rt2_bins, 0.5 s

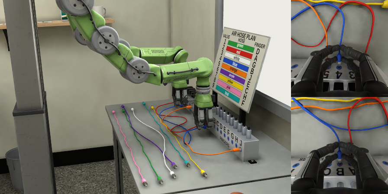R 584 -95 848, 0 0 -100, 1 100 0, 0, tips 18 -7 145, 18 6 144, -18 11 146, -18 -11 146. L 586 233 847, 1 -1 -100, 1 100 -1, 0, tips 18 7 145, 18 -6 144, -18 -12 146, -18 11 146. Base. Camera 26 -1530 1429, 20 94 -28, 97 -22 -4

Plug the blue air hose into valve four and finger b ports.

0 135 128 128 128 128 128 255 128 128 128 128 128 128 128 128 128 128 128 128 135 128 128 128 128 128 255 128 128 128 128 128 128 128 128 128 128 128 128 128 128 128
